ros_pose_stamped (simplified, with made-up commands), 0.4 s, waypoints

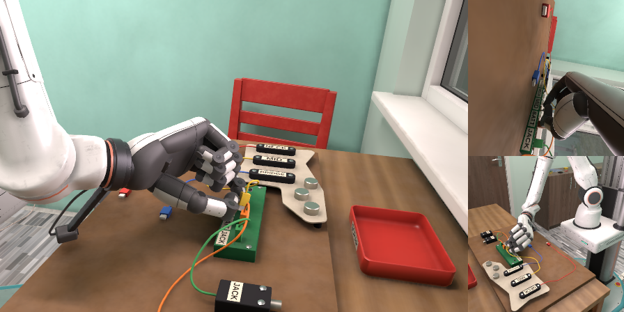R 579 -14 813, 90 6 -43, 1 99 16, 0, tips 24 63 146, 26 80 161, 9 63 91, -14 60 81, -31 58 73. Base. Camera 622 -515 1106, -12 91 -40, 99 15 6
pose: {position: {x: 0.5791, y: -0.0136, z: 0.8127}, orientation: {x: 0.048, y: 0.845, z: 0.066, w: 0.529}}
gripper: {position: 0.0000}
thumb: {thumb_x: 0.0240, thumb_y: 0.0629, thumb_z: 0.1464}
index: {index_x: 0.0261, index_y: 0.0797, index_z: 0.1605}
middle: {middle_x: 0.0095, middle_y: 0.0634, middle_z: 0.0908}
ring: {ring_x: -0.0144, ring_y: 0.0599, ring_z: 0.0805}
little: {little_x: -0.0312, little_y: 0.0584, little_z: 0.0731}
base: {forward: 0.0000, left: 0.0000, turn_left: 0.000}

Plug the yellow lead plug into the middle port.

pose: {position: {x: 0.5794, y: -0.0135, z: 0.8128}, orientation: {x: 0.048, y: 0.845, z: 0.066, w: 0.529}}
gripper: {position: 0.0095}
thumb: {thumb_x: 0.0240, thumb_y: 0.0439, thumb_z: 0.1544}
index: {index_x: 0.0241, index_y: 0.0897, index_z: 0.1565}
middle: {middle_x: 0.0088, middle_y: 0.0607, middle_z: 0.1035}
ring: {ring_x: -0.0141, ring_y: 0.0574, ring_z: 0.0911}
little: {little_x: -0.0303, little_y: 0.0564, little_z: 0.0821}
base: {forward: -0.0001, left: 0.0000, turn_left: 0.000}
